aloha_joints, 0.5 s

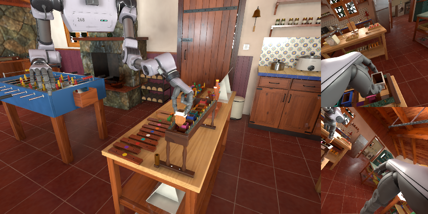R joints -43 6 139 0 -29 0, 330 -279 370, 50 -3 -87, 86 9 49, 96, tips 15 -12 123, 26 105 124, 5 106 125, -16 106 122, -40 102 103. L joints 29 -13 62 -27 -56 56, 664 173 287, 17 -26 -95, -78 -63 3, 17, tips 14 -24 125, 22 -68 126, 5 -44 65, -12 -41 58, -28 -39 53. Torso joints 711. Base. Camera 1176 -258 574, -78 50 -38, 54 84 -1
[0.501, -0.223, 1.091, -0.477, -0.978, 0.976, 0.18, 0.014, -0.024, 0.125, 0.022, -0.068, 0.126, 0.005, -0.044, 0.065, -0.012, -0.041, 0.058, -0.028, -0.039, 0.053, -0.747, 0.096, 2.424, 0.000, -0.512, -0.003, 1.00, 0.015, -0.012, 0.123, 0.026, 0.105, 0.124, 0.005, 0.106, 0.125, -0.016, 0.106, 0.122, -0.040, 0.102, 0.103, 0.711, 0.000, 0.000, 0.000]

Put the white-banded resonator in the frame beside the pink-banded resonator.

[0.501, -0.219, 1.052, -0.486, -0.941, 0.997, 0.02, 0.016, -0.031, 0.123, 0.022, -0.061, 0.124, 0.005, -0.044, 0.065, -0.011, -0.041, 0.058, -0.027, -0.039, 0.053, -0.747, 0.097, 2.424, 0.000, -0.513, -0.003, 1.00, 0.015, -0.012, 0.123, 0.026, 0.105, 0.124, 0.005, 0.106, 0.125, -0.016, 0.106, 0.122, -0.040, 0.102, 0.103, 0.711, 0.000, 0.000, 0.000]
